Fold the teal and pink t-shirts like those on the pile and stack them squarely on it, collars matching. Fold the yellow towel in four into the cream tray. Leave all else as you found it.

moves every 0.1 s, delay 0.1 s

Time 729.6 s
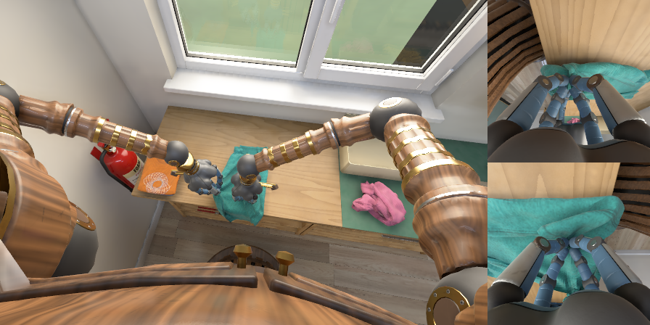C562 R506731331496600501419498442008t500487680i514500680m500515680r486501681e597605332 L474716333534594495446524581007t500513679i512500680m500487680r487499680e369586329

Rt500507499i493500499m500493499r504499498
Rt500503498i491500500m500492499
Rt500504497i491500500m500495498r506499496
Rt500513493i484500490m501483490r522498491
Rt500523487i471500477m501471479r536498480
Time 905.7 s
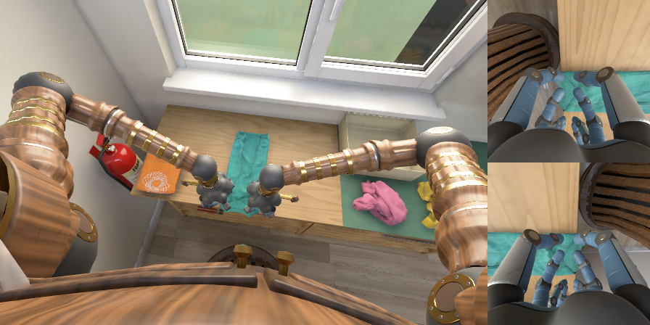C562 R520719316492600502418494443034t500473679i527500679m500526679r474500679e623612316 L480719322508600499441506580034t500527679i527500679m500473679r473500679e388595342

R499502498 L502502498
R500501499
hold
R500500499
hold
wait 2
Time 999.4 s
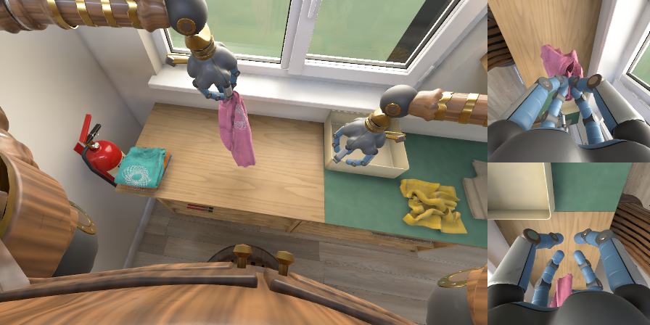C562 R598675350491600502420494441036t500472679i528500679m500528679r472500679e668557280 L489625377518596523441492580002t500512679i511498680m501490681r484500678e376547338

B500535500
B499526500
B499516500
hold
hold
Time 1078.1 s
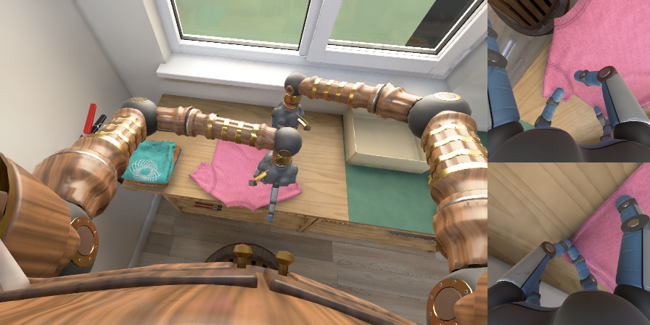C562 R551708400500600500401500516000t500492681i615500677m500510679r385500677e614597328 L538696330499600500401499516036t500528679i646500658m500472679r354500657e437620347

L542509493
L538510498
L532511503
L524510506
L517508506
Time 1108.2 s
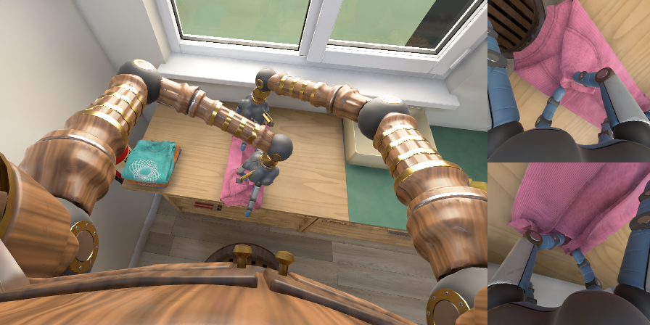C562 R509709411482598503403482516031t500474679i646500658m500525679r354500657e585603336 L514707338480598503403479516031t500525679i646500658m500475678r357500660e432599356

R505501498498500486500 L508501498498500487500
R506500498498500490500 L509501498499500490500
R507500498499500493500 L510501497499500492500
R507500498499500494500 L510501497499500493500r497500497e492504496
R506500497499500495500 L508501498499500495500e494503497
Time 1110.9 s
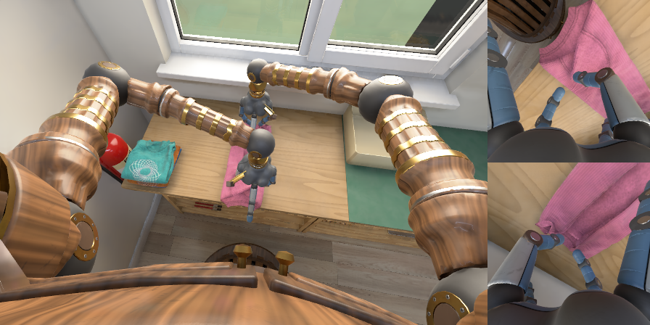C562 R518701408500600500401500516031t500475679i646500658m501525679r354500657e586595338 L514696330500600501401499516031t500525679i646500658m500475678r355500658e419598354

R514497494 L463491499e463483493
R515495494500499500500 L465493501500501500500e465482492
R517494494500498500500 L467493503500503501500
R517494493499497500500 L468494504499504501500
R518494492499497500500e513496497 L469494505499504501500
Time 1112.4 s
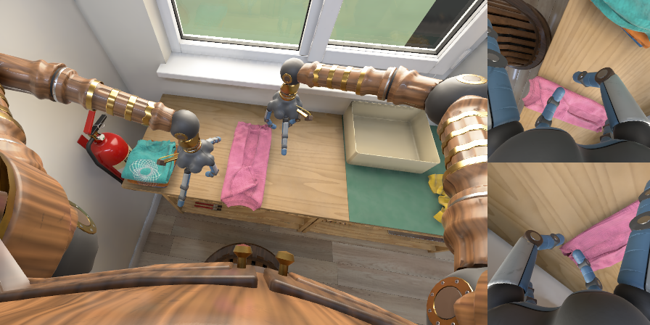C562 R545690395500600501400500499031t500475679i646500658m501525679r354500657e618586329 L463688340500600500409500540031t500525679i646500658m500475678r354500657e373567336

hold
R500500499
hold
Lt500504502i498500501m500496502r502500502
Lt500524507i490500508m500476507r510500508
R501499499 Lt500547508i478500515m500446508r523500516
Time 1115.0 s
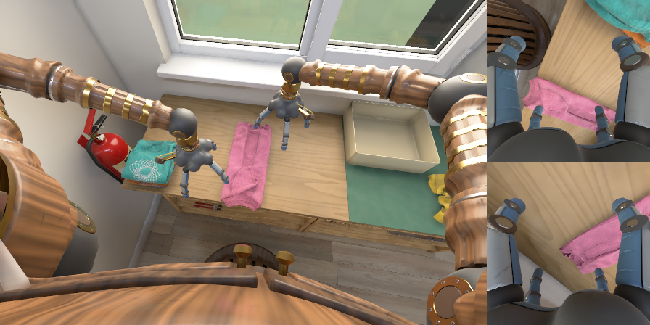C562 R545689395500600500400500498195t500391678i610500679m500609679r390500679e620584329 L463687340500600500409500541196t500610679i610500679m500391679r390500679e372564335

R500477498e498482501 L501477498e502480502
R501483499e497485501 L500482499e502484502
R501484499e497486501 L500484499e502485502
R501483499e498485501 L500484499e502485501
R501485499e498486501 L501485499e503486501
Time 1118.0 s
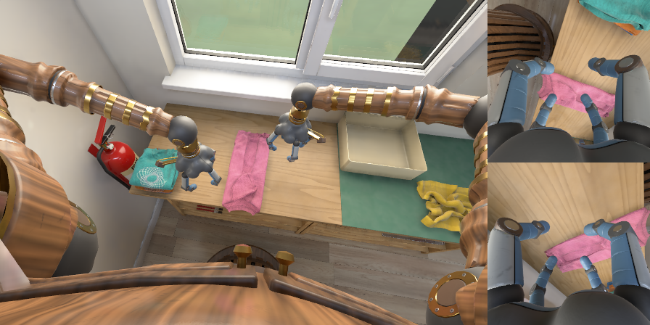C562 R549692368499600501401499484086t500442679i549500679m500547679r453500679e636585318 L465690335502600500415502552088t500559679i547500679m500451679r451500679e373568336

R498503480500496501500t500512500i487500500m500487500r513500500 L503503495500503500500t500487500i487500500m500514500r513500500
R497504480500496501500t500512500i486500500m500487500r513500500 L504504495500504500500t500487499i487500499m500514499r513500499
R497504480500496500500t500512500i488500500m500494500r506500500 L504504495500504499500t500487499i494500499m500509499r512500499
R497504480500496500500t500512500i493500499m500494499r506500499 L504504495500503499500t500487500i494500500m500506500r506500500
R496505480500496501500t500512500i496500499m500496500e502501498 L504505495500503499500t500489500i496500500m500504500r505500500
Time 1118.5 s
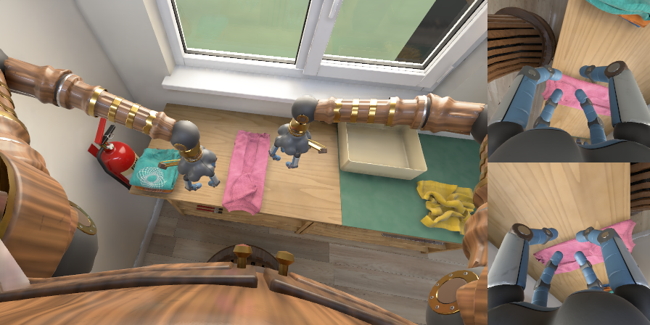C562 R548694357497600502403498476050t500462679i530500680m500531679r469500679e638587315 L466692333503600500418503558049t500538679i531500679m500470679r470500679e374570337

R496506480500496501500t500503499i493500498m500493498r507500498e500502499 L505506495501504499500t500499499i496500498m500505498r505500498
R496505481500496501500t500509495i482500492m500482492r518500492 L505506494501504500500t500491495i483500492m500517492r517500492
R495506481500496501500t500504500i500501500m500499500r500500501 L506506494500504500500t500496500i499500500m500501500r500500501
R494507480500495500500t500507498i494500497m500493497r506500497 L506507495500504499500t500493498i492500497m500508497r508500497
R494507481500495500500t500496503i509500504m500509504r492500504 L506508495500503499500t500487494i483500491m500518490r518500490
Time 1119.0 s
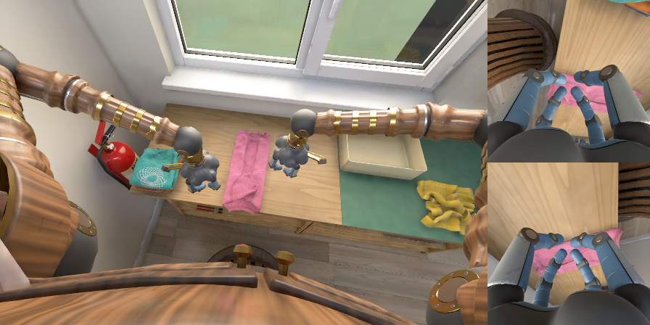C562 R545697348496600502405496470025t500474676i518500675m500518675r481500675e640589314 L469695331504600500423503563026t500526676i519500675m500481675r481500675e377573339

R493507482500496501500t500499501i503500501m500503501r498500501 L505508495500503500500t500501502i506500503m500494503r494500502
R493508482500496501500t500499502i507500503m500507503r494500503 L505508495500504500500t500500501i501500501m500498501r498500501
R493508482500496501500 L506508495500504499500t500507505i514500507m500486507r486499507
R493508483501496501500r497500501 L506509495500504499500t500504502
R493508483501496500500 L506509495500504499500i507500503
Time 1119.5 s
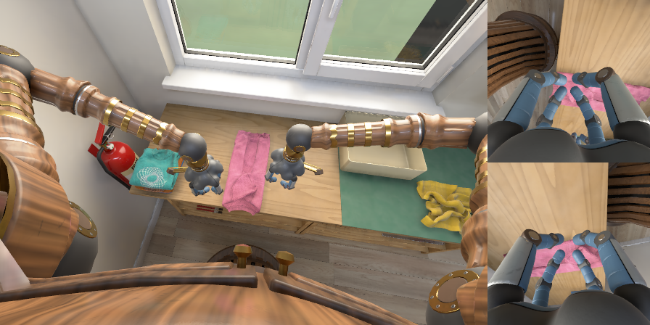C562 R541702339494600501408495462033t500473679i525500678m500526678r475500679e639593313 L472700329505600500427504568023t500523677i520500676m500481676r481500676e379577340

R492508483500496500500 L506509495501503499500m500497501r497500501
R492509484500496501500 L506509495501503500500
R492509485500496501500 L506510495500503500500
R492509486500496500500e494505504 L507510495500503499500
R492509486500496500500e492506504 L507509495500503499500
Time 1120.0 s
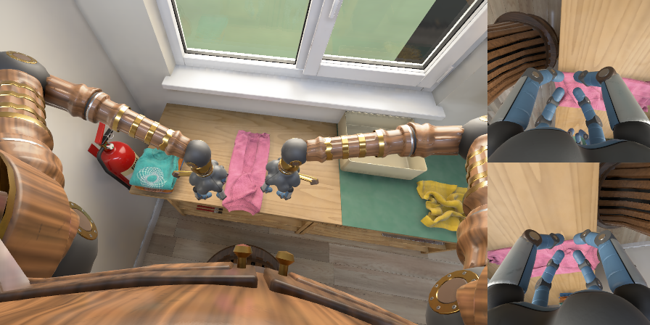C562 R536707330493600502411495454033t500474679i526500679m500526679r473500679e636598314 L475707327506600499432505574034t500527679i526500679m500473679r474500679e383584342

R491509487501497501500e493508502 L506509495500503500500
R491509487500497501500e493508502 L505509496500503500500
R491508487500497501500 L506509496500503499500
R491507489500497501500 L506509496500503499500
R491508489500497500500 L505508496
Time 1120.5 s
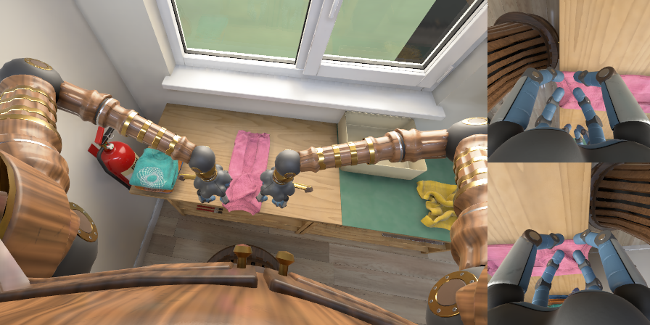C562 R531713323492600501415494448033t500474679i526500679m500526679r473500679e632603314 L479712325507600499437506577034t500527679i526500679m500473679r473500679e387588343

R492508490501497500500 L504507497501502500500
R492507491 L504508497501503500500
R492506492500498501500 L505507496500502499500
R492505493500498501500 L504506496500501499500
R492505494500498500500 L503505497500501500500
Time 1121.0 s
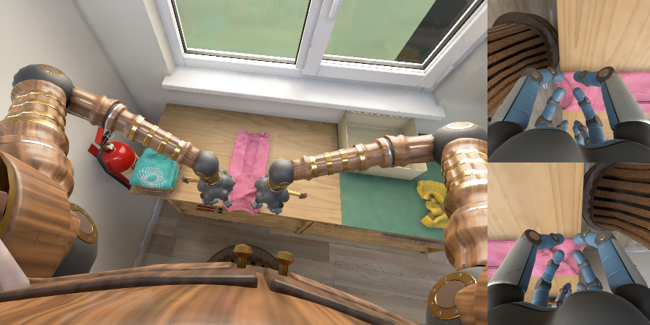C562 R526717318491600502417494444033t500474679i526500679m500526679r473500679e628607315 L481717323508600499440506580034t500527679i526500679m500473679r473500679e390592344

R492504494 L503505498500502500500
R492503496500499500500 L503504498
R493503497 L502502498
R494502497501499500500 L502501498
R494500498
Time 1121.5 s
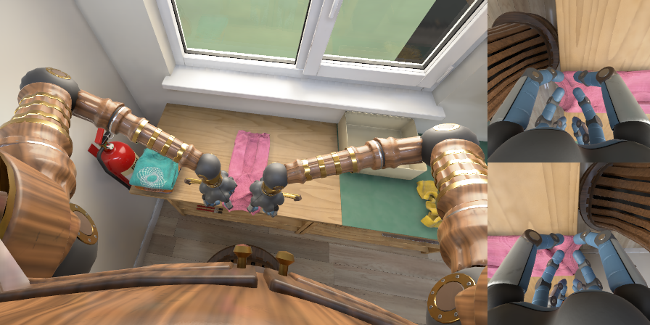C562 R523719317492600501418494443033t500474679i526500679m500526679r473500679e625610316 L482719323508600499442506581034t500527679i526500679m500473679r473500679e391594344

hold
L500500499
hold
hold
R500503499 L501502499
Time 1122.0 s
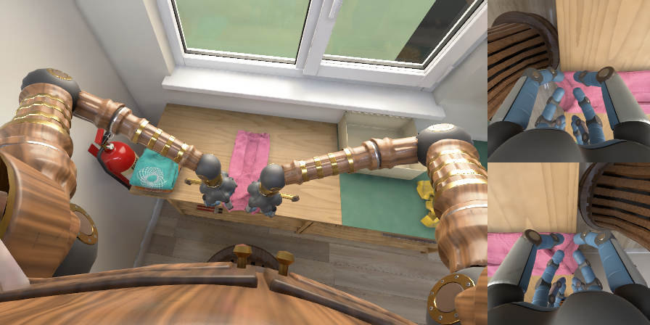C562 R521719316492600502419494442033t500474679i526500679m500526679r473500679e623610317 L483719323508600499442506581034t500527679i526500679m500473679r473500679e391594344

R500506499 L501505499
R500510499 L500509498500501501500
R501513499500500499500 L500513499
R500514499499500498500 L500514499501500502500
R500513499 L500513498
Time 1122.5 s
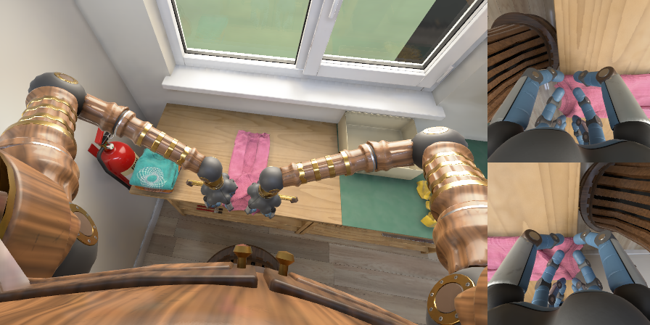C562 R521725317493600501419495442033t500474679i526500679m500526679r473500679e621613317 L483725323506600499442505581034t500527679i526500679m500473679r473500679e394598344

R500510499500500499500 L500511498
R500507499 L500507499500500501500
L501503499
hold
hold
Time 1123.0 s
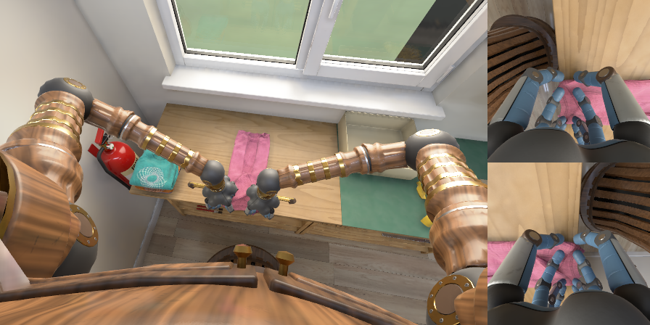C562 R521728317494600501419496442033t500474679i526500679m500526679r474500678e619615317 L483728323505600499442504581034t500527679i526500679m500473679r474500678e395600344

hold
R500501499t500505500i495500500m500495500r504500500 Lt500496501i495500500m500506500r504500501
L501501499
R499501499t500505500i495500500m500495500r504500501 Lt500495500i495500500m500506499r505500500
R499501499t500505500i495500500m500494500r504500501 L501501499t500494499i494500500m500507499r505500500
R499501499t500505500i495500500m500495500r504500500 L501501499t500494500i494500500r505500500
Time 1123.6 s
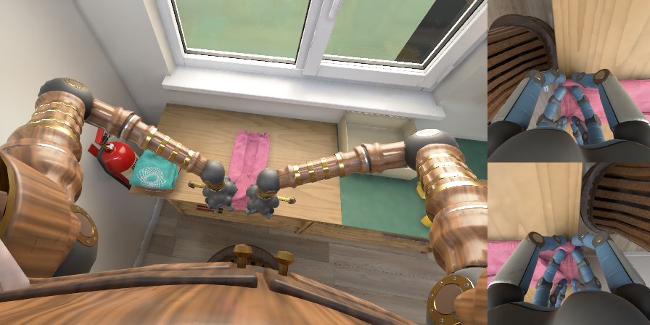C562 R520728317494600501419496442021t500480679i521500679m500521679r479499679e619615317 L483728323506600499442504581021t500521679i521500679m500480679r480500679e395600344

Rt500505500i494500500m500494500r505501500 L501501498t500495500i494500500m500505500r505500500
R499501499t500506500i494500500m500494500r505501500 L501501498t500495500i494500499m500505500r505500500
Rt500506499i494500499m500494499r505501500 L501501498t500494499i494500499m500505500r499500500
R500502499t500506499i493500499m499493499r505501500 L501501498t500494499i494500499m500506499
R500502499500500499500t500506500i493500499m499493499r501501500 L502502498t500493499i494500499m500507499r498500500
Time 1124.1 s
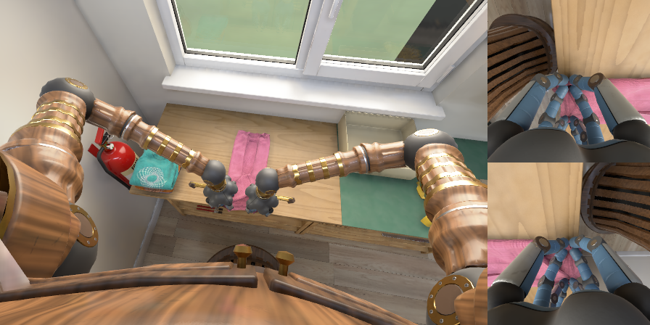C562 R520728317494600501419496442008t500487679i514500680m501515680r483499679e619615317 L484728323505600499442504581010t500514680i515500680m500485680r483500679e396601344

R499502499i493500499m500493499 Lt500494499i493500499m500507499
Rt500502498i491501499m500497498 L502501499i497499498m500502498
Rt500509495i488501493m500488493r510500495 L501502500t500489493i482498490m500517490r514500493
Rt500519489i474501483m501474484r525500486 Lt500480487i469498479m501531479r528500483
Rt500527483i464501471m502462472r536500475 Lt500473481i460498470m501540470r536501475
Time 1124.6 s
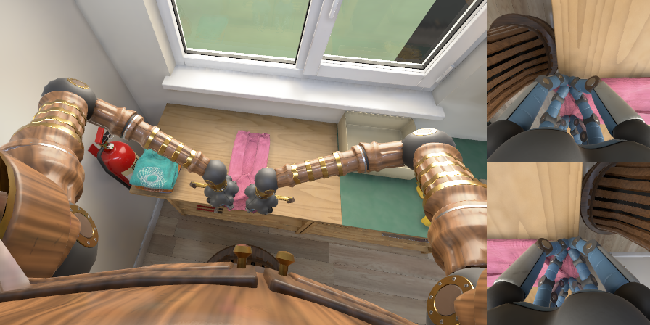C562 R519728318495600501419497442004t500490680i511499681m499513680r484500679e618615318 L484728323505600499442504581002t500509679i512502680m498488680r484499678e397601345

Rt500528481i460501468m501459469r539500472 Lt500474482i461498470
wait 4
R500498498 L500497499
R500494497500500501500 L500492498
R500488497 L500488497500500499500
R500484496499500501500 L500484496
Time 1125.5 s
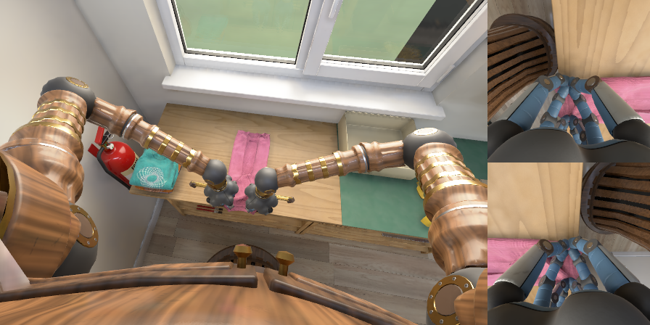C562 R519726317494600501419496442002t500491679i511498680m499512680r485500679e619614317 L484726322505600499442504581000t500509679i511502679m498489679r487497677e396599345

R500481495498500501500 L499480495498500499500
R500478495497500501500 L499479495497500500500
R501480498496499501500 L500480497495500501500
R501483500494499501500 L500483501494500502500
R502486509492500501500 L502486509492500502500
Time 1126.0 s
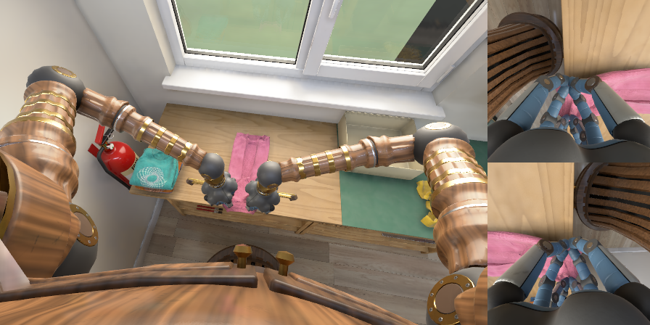C562 R519717315492600497419492442002t500491679i511498680m499512680r485500679e622610318 L484717321506600495442508581000t500509679i511502679m498489679r487497677e394592346

R504489517491500502500 L503489517491501501500
R504493521491500502500 L504492521491501501500
R504496521492500501500e498490506 L504496521492500501500
R503498520493500501500 L504498520493500501500
R503498520493500502500 L504499520493500501500
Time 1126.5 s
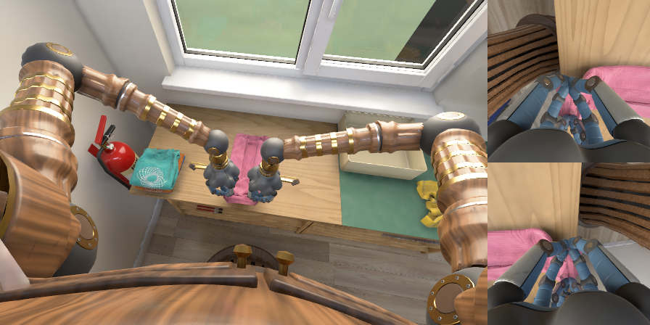C562 R520712324490598481419481444002t500491679i511498680m499512680r485500679e622604321 L485712329503598479442519579000t500509679i511502679m498489679r487497677e398583351

R504499519493499502500 L504499520493500501500e513500506
R505499520494499501500 L504499520493500501500
R505500521494500501500 L504499520494500501500
R504500521495500501500 L504499520495500501500
R504500519496500501500e490500506 L503500519496500501500
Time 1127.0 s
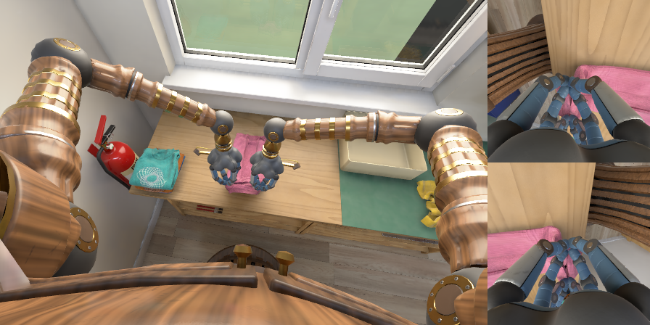C562 R522711335487594469421472446002t500491679i511498680m499512680r485500679e620603322 L487711341502594466442528576000t500509679i511502679m498489679r487497677e403582353

R503499519496500500500 L503500520496501501500
R503499518497500500500 L503500518497501501500
R503500515497500501500 L503500515497500501500e512506503
R503500512498500501500 L503499512e511504503
R502500508499500500500 L502499509499500500500e508504502
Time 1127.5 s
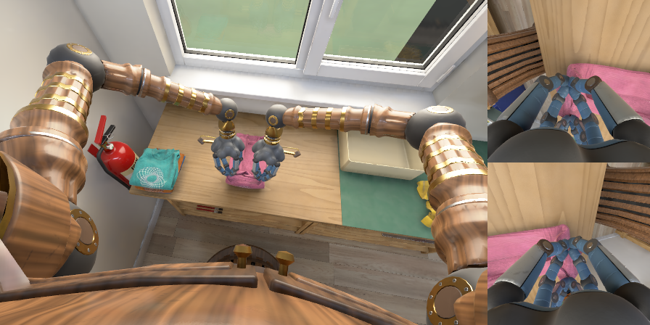C562 R524711346486591461421466449001t500491679i511498680m499512680r485500679e616604324 L489711352500591458442534574000t500509679i511502679m498489680r487497677e409586354

R501499504 L501499504499500500500
R501499501500500500500
hold
hold
hold
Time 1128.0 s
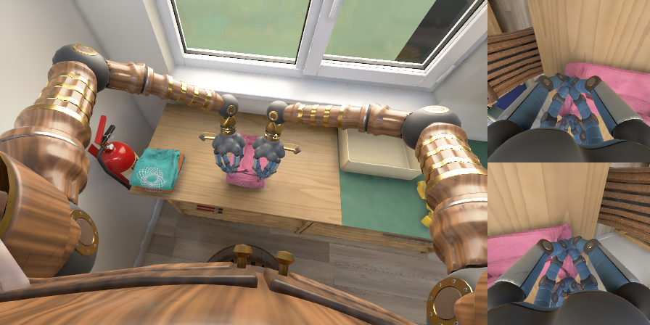C562 R525711348486591460421465449002t500491679i511498680m499512680r485500679e615604325 L489711354500590457442534574000t500509679i511502679m498489680r487497677e409587355

hold
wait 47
R501499503499500500500 L501500503499500500500
R502499508 L502500509
R502500514498500500500 L503500514499500500500
R503500517498500500500 L503499517498500501500
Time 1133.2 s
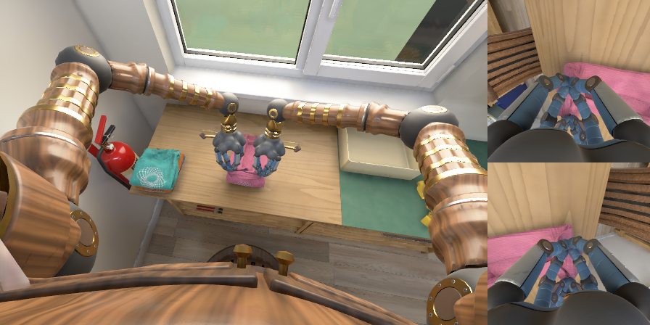C562 R525711351486590459421465450002t500491679i511498680m499513680r485500679e614604325 L490711357500590456442535573000t500509679i511502679m498489680r487497677e410588355

R504500520498500501500 L503500519497500501500e518508504
R504500522498500501500 L504500521497500501500e520508504
R504500522497500500500 L505500522498500500500e519509503
R504501521 L504501523498500500500e521509503
R504501522499500500500 L504501522
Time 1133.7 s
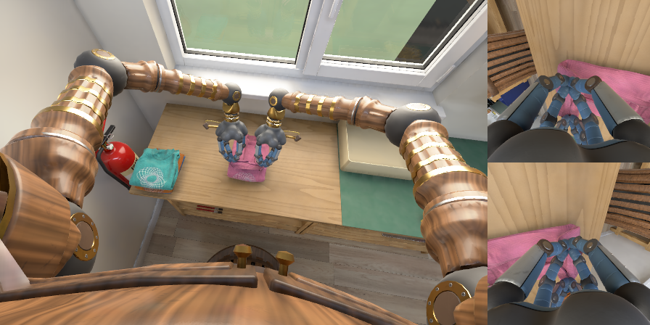C562 R527712363485587454421461452002t500491679i511498680m499513680r485500679e606606328 L492711368499587451441539571000t500509679i511502679m498489680r487497677e418591356

R504501522499500500500 L504501522499500501500
R504502522499500500500e473501509 L504502522
R504503522499500500500e469502510 L504503522499500500500
R505504522499500500500e467503508 L504504521499500500500
R504505520 L504505521
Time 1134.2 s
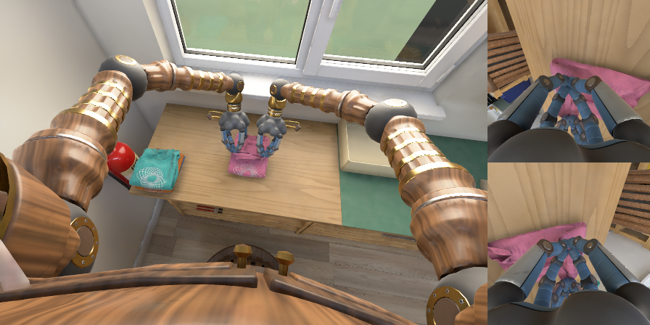C562 R529713376485586451422459453002t500491679i511498680m499513680r485500679e594606332 L494713381499586448441541570000t500509679i511502679m498489680r487497677e429595357

R504506518 L503507518
R503508515 L503508514
R502507512 L503507512
R502505507 L502505508
R502503502 L501502503
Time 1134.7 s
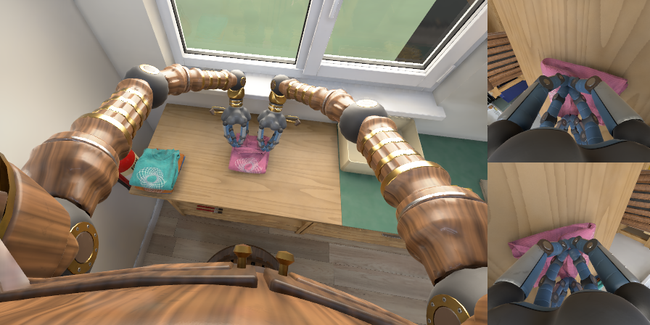C562 R531717385485585450422459453002t500491679i511498680m499513680r485500679e580609333 L495718390498585448441541570001t500509679i511502679m498489680r487497677e441601356

L501500500
R500498498
hold
hold
hold
L499498498
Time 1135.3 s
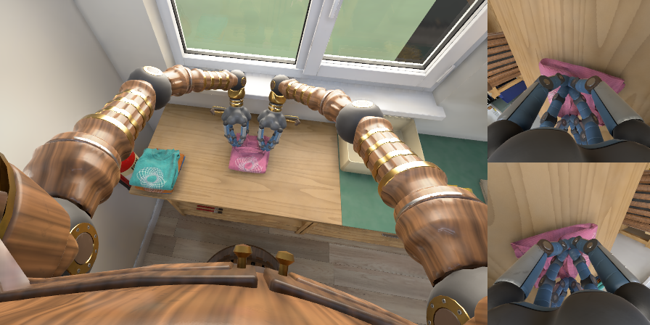C562 R531718386485586451422459453002t500491679i511498680m499513680r485500679e577609334 L496718391498586449441541570001t500509679i511502679m498489680r487497677e443602356

hold
hold
R501498497
hold
hold
